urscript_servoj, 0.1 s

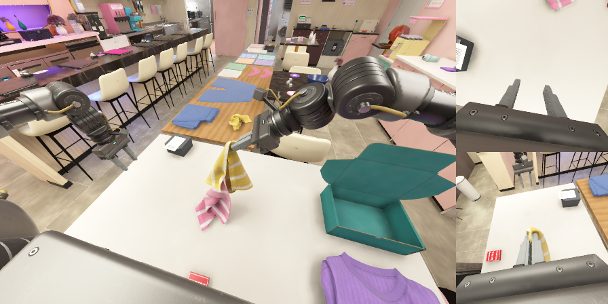R joints 101 20 -84 111 -46 11 -82, 449 83 376, -5 75 -66, 100 7 0, 3. L joints 112 76 -116 96 -80 19 20, 422 527 195, 0 -26 -96, -100 -1 0, 47. Torso joints 756. Base. Head 15 45. Camera 129 21 675, 68 18 -71, 26 -97 0
servoj([1.7610, 0.3559, -1.4620, 1.9448, -0.8041, 0.1906, -1.4332]) # right
rq_move(248) # right
servoj([1.9487, 1.3280, -2.0240, 1.6710, -1.3882, 0.3314, 0.3537]) # left
rq_move(145) # left
set_torso([0.756])
set_base([0.000, 0.000, 0.0000])
set_head([0.2642, 0.7852])

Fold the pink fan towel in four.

servoj([1.8458, 0.3104, -1.4258, 1.8640, -0.8464, 0.2806, -1.3903]) # right
rq_move(255) # right
servoj([2.0329, 1.3394, -2.0656, 1.6982, -1.4156, 0.3742, 0.3595]) # left
set_base([0.000, 0.000, 0.0001])
